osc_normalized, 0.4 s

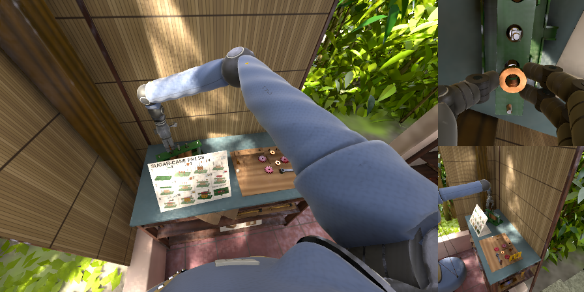R 838 147 200, 0 -1 -100, -96 -28 0, 24, tips 0 -24 176, 15 23 177, -15 22 178. Base. Head -13 46. Camera 138 -20 870, 68 -15 -72, -22 -98 0

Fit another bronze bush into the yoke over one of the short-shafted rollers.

[0.003, 0.001, -0.122, 0.000, 0.000, 0.000, 0.87, 0.000, 0.000, 0.000, 0.000, 0.000, 0.000, 0.000, 0.000, 0.000, 0.000, 0.000, 0.000, 0.000, 0.000]
